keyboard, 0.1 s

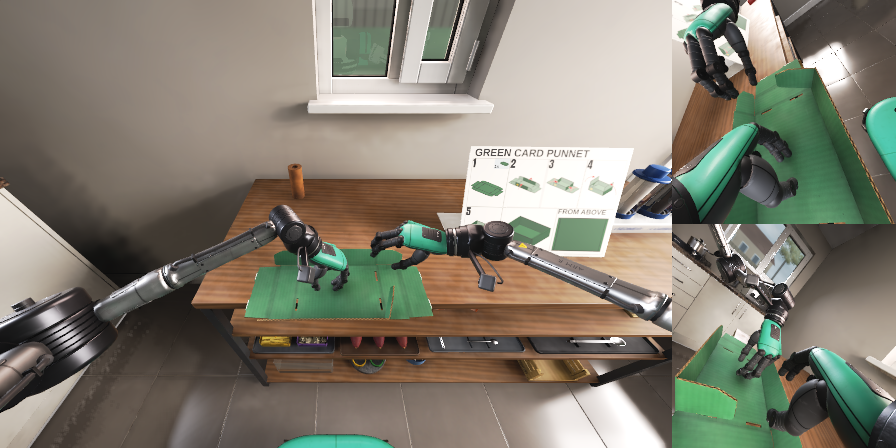R 120 417 345, -56 82 15, -79 -58 22, 50, tips 15 14 124, 23 79 126, 6 79 125, -10 40 66, -22 39 59. L -23 487 315, -18 98 -5, -94 -19 -29, 30, tips 15 -24 124, 24 -69 126, 6 -70 125, -10 -40 66, -22 -39 59. Base. Head 0 35. Camera 509, 0 67 75, 100 0 0

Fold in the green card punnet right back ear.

R> d1 f1 w19
